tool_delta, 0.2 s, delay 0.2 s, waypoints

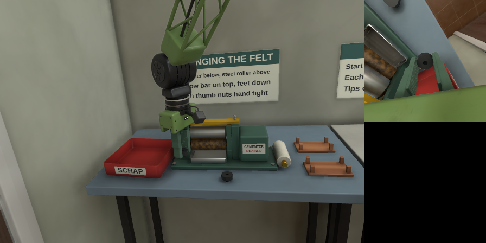R -31 339 685, 0 100 0, -56 0 -83, 30. Base. Camera 411, -3 33 94, 100 9 0

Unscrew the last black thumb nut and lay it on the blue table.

R506510552500500548489 B500500500
